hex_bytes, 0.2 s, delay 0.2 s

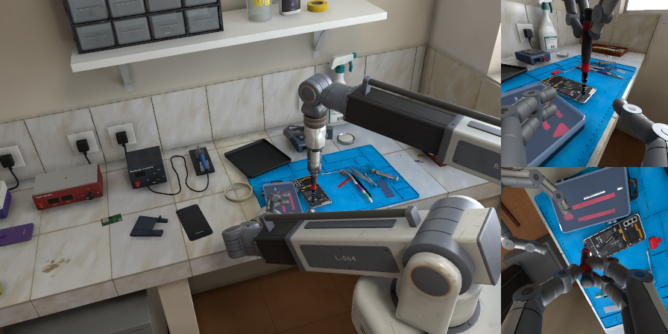R 129 748 1005, 1 100 0, 9 0 100, 6, tips 0 -13 145, 12 12 146, -12 10 147. L 76 831 950, 65 22 73, 75 0 -66, 69, tips 0 44 145, 12 -42 147, -12 -43 147. Camera 896, -4 59 81, 100 7 0

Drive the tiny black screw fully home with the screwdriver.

7FF8147FF7EB81C27CFFF800800800800800800800800800800800800800800800729800800800800800800800800800
